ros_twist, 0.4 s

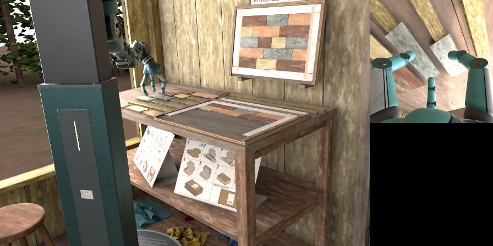R 634 56 47, 2 0 -100, 8 100 0, 79, tips 0 -48 152, 42 24 152, -41 24 152. Base. Camera -1157 -704 452, 91 31 -29, 30 -95 -8

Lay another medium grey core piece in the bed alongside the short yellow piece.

twist: {linear: {x: -0.018, y: 0.079, z: -0.007}, angular: {x: -0.02, y: 0.04, z: 0.13}}
gripper: {position: 0.080}
thumb: {thumb_x: 0.000, thumb_y: 0.000, thumb_z: 0.000}
index: {index_x: 0.000, index_y: 0.000, index_z: 0.000}
middle: {middle_x: 0.000, middle_y: 0.000, middle_z: 0.000}
cmd_vel: {linear: {x: 0.000, y: 0.000}, angular: {z: 0.000}}
